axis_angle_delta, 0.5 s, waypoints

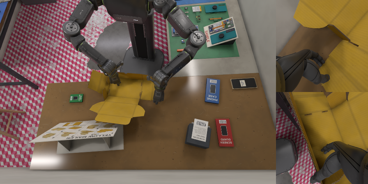R 470 -10 41, -53 -35 -77, 64 42 -64, 75, tips 11 -5 105, 20 82 106, 5 83 106, -8 34 55, -18 33 50. L 548 288 19, -28 1 -96, -96 3 28, 34, tips 13 -17 104, 20 -64 105, 5 -63 105, -8 -34 56, -18 -33 50. Base. Camera 935 375 1089, -34 -19 -92, -25 96 -11

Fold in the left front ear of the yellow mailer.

right position: 0.0 -0.1 -0.5; rotation: -0.69 0.72 -0.08 0.7; gripper: 8.0; thumb: 0.1 0.3 0.1; index: 0.0 1.0 -0.3; middle: 0.1 0.5 -0.1; ring: 0.0 0.0 0.0; little: 0.0 0.0 -0.1
left position: -5.0 0.2 -0.3; rotation: -0.03 0.10 0.99 7.9; gripper: 3.1; thumb: 0.0 0.0 0.0; index: 0.0 0.4 0.0; middle: 0.0 0.2 0.0; ring: 0.0 0.0 -0.1; little: 0.0 0.0 -0.1
base: 0.0 0.0 0.0
